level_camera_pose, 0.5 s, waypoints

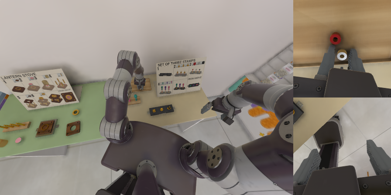R 360 506 189, 0 100 1, 94 0 -33, 94. L -58 762 546, 0 100 0, 99 0 -14, 29. Base. Camera 782, 0 87 50, 100 0 0
R590626297500600501594500467094 L485690387500600500599500486029 B500500500

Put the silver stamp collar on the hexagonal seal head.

L485691387500600501599500486012
